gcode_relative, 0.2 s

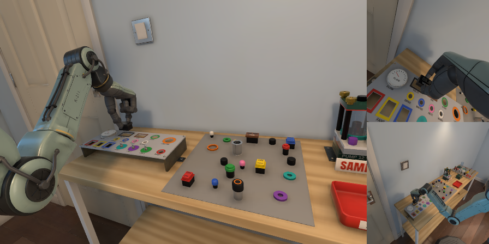R 501 348 101, 0 0 -100, 90 43 0, 13, tips 20 33 148, 21 77 150, 8 54 76, -14 52 67. Camera 244 -344 333, 57 74 -35, 76 -64 -12

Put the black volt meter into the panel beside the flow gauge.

G91 G1 X-2.1 Y1.7 Z-12.6 A0.0 B0.0 C0.0 S0.0
